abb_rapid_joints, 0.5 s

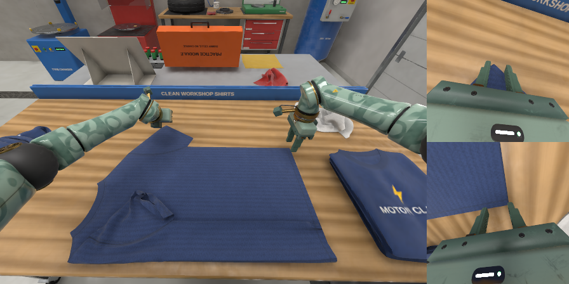R joints 90 36 -92 64 -123 98 -92, 601 -294 873, -3 -1 -100, 100 0 -3, 43. L joints 77 26 -77 62 -155 59 31, 742 213 876, 68 0 -74, 0 -100 0, 31. Torso joints 296. Base. Head 0 46. Camera 163 0 1333, 70 0 -72, 0 -100 0
T_ROB_R: MoveAbsJ [89.8,35.8,-91.7,63.5,-123.1,98.2,-91.8], vmax, fine, tool0;
T_ROB_R: g_MoveTo 42.7;
T_ROB_L: MoveAbsJ [77.0,25.8,-76.9,61.5,-154.5,58.8,31.3], vmax, fine, tool0;
T_ROB_L: g_MoveTo 31.3;
Set_torso [296.4];
Set_base [0.0,0.0,0.0];
Set_head [0.0,45.8];

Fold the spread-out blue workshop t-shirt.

T_ROB_R: MoveAbsJ [88.4,35.8,-91.3,63.3,-123.1,96.5,-91.2], vmax, fine, tool0;
T_ROB_L: MoveAbsJ [76.0,25.3,-76.7,60.2,-154.6,57.3,31.4], vmax, fine, tool0;
Set_base [0.2,0.1,0.0];
